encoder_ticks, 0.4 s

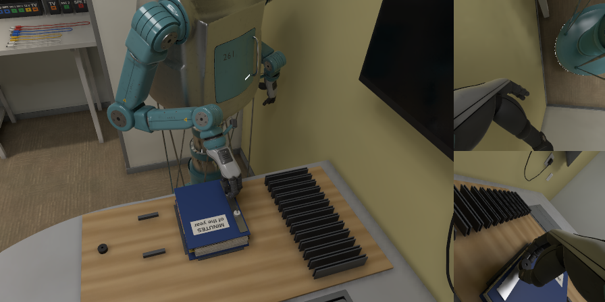R joints -21 13 -11 138 -16 -80 38, 308 -247 843, 0 0 -100, 93 -38 0, 21, tips 13 28 124, 24 64 125, 7 65 125. L joints -47 16 0 134 -4 -100 17, 15 319 785, -80 14 -59, -60 -29 75, 96, tips 15 12 123, 21 -106 124, 4 -106 125. Torso joints 354. Base. Camera 728 -795 1592, -47 59 -66, 77 63 2
1804,2196,1924,3613,1864,1143,2483,21,13,28,124,24,64,125,7,65,125,1510,2225,2050,3578,2005,906,2246,96,15,12,123,21,-106,124,4,-106,125,354,0,0,2048

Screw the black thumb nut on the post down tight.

1799,2216,1928,3615,1891,1157,2466,24,14,27,124,24,65,125,7,67,125,1510,2224,2050,3578,2004,905,2246,96,15,12,123,21,-106,124,4,-106,125,354,0,0,2048
